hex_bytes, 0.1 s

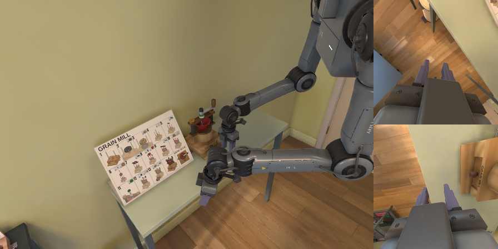R 139 818 880, 0 100 0, -63 0 77, 40. L -1 741 538, -25 97 5, 19 0 98, 34. Base. Camera 908, -5 59 80, 100 9 0

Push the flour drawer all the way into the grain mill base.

done
